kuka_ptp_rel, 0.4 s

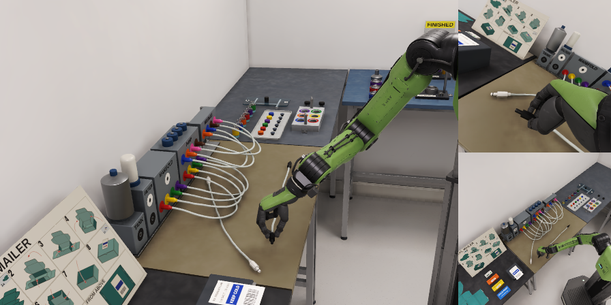R joints -7 34 106 -72 70, 450 -403 910, 15 3 -99, 57 -82 6, 8, tips 14 34 124, 25 58 126, 7 56 125, -10 42 57. Torso joints 828. Base. Camera 1333 343 1720, -63 -64 -43, -69 72 -6

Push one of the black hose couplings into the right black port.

PTP_REL {A1 9.10, A2 -3.24, A3 8.46, A4 -9.65, A5 0.54}
GRIP(0.0)
SET_thumb({thumb_x -0.4, thumb_y -5.4, thumb_z 3.3})
SET_index({index_x 0.1, index_y 2.9, index_z 2.2})
SET_middle({middle_x 0.1, middle_y 3.0, middle_z 2.7})
SET_ring({ring_x 0.0, ring_y 0.8, ring_z -1.0})
